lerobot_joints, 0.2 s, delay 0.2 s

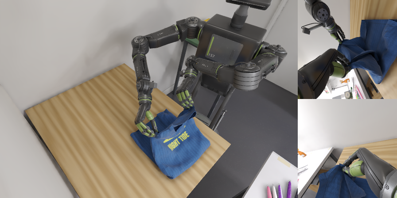R joints 73 38 -86 84 49 -16 102, 646 -53 186, 18 87 -47, 98 -20 -1, 1, tips 16 37 125, 22 53 126, 9 53 126, -13 48 122, -28 49 109. L joints 99 -7 -110 111 49 -116 74, 410 -5 192, 35 71 -61, -91 41 -5, 0, tips 16 -43 123, 21 -58 126, 4 -56 126, -12 -49 121, -28 -51 109. Torso joints 430. Base. Camera 1034 146 875, -58 -36 -74, -58 81 6
{"right_j1.pos": 72.5, "right_j2.pos": 38.4, "right_j3.pos": -85.5, "right_j4.pos": 84.1, "right_j5.pos": 49.2, "right_j6.pos": -16.3, "right_j7.pos": 102.5, "right_grip.pos": 1, "right_thumb_x.pos": 16.1, "right_thumb_y.pos": 37.1, "right_thumb_z.pos": 125.3, "right_index_x.pos": 22.0, "right_index_y.pos": 53.1, "right_index_z.pos": 126.5, "right_middle_x.pos": 9.1, "right_middle_y.pos": 53.1, "right_middle_z.pos": 126.4, "right_ring_x.pos": -12.6, "right_ring_y.pos": 48.1, "right_ring_z.pos": 122.5, "right_little_x.pos": -27.6, "right_little_y.pos": 48.7, "right_little_z.pos": 109.5, "left_j1.pos": 99.1, "left_j2.pos": -7.5, "left_j3.pos": -109.9, "left_j4.pos": 111.1, "left_j5.pos": 49.5, "left_j6.pos": -115.7, "left_j7.pos": 73.9, "left_grip.pos": 0, "left_thumb_x.pos": 15.9, "left_thumb_y.pos": -43.5, "left_thumb_z.pos": 122.6, "left_index_x.pos": 20.7, "left_index_y.pos": -57.9, "left_index_z.pos": 126.2, "left_middle_x.pos": 3.7, "left_middle_y.pos": -56.1, "left_middle_z.pos": 126.0, "left_ring_x.pos": -12.0, "left_ring_y.pos": -48.8, "left_ring_z.pos": 121.3, "left_little_x.pos": -28.0, "left_little_y.pos": -50.7, "left_little_z.pos": 109.1, "t1.pos": 430.1, "forward.pos": 0.0, "left.pos": 0.0, "turn_left.pos": 0.0}

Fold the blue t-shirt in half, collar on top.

{"right_j1.pos": 72.3, "right_j2.pos": 42.4, "right_j3.pos": -90.0, "right_j4.pos": 83.4, "right_j5.pos": 52.8, "right_j6.pos": -9.8, "right_j7.pos": 99.3, "right_grip.pos": 0, "right_thumb_x.pos": 21.0, "right_thumb_y.pos": 81.3, "right_thumb_z.pos": 99.5, "right_index_x.pos": 18.4, "right_index_y.pos": 27.2, "right_index_z.pos": 113.7, "right_middle_x.pos": 5.0, "right_middle_y.pos": 39.6, "right_middle_z.pos": 118.9, "right_ring_x.pos": -12.3, "right_ring_y.pos": 46.6, "right_ring_z.pos": 121.8, "right_little_x.pos": -27.5, "right_little_y.pos": 49.1, "right_little_z.pos": 109.5, "left_j1.pos": 92.4, "left_j2.pos": -10.5, "left_j3.pos": -109.3, "left_j4.pos": 107.6, "left_j5.pos": 42.0, "left_j6.pos": -115.7, "left_j7.pos": 73.0, "left_grip.pos": 0, "left_thumb_x.pos": 20.5, "left_thumb_y.pos": -77.4, "left_thumb_z.pos": 102.3, "left_index_x.pos": 19.4, "left_index_y.pos": -33.9, "left_index_z.pos": 114.5, "left_middle_x.pos": 5.2, "left_middle_y.pos": -42.1, "left_middle_z.pos": 118.8, "left_ring_x.pos": -12.0, "left_ring_y.pos": -48.8, "left_ring_z.pos": 121.3, "left_little_x.pos": -28.0, "left_little_y.pos": -50.7, "left_little_z.pos": 109.1, "t1.pos": 428.7, "forward.pos": 0.0, "left.pos": 0.0, "turn_left.pos": 0.0}
